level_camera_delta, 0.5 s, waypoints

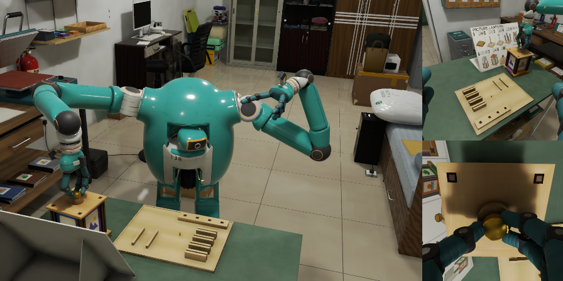R -396 682 1109, 1 100 -1, 32 0 95, 15, tips 0 -16 144, 12 16 146, -12 16 145. L 185 459 1344, -74 29 -61, -64 -2 77, 126, tips 0 75 145, 12 -74 147, -12 -74 147. Base. Camera 873, 2 40 92, 100 -4 0

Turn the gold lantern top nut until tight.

R498504501500575500485t500530483i500475489m500476489 L500500500 B500500500
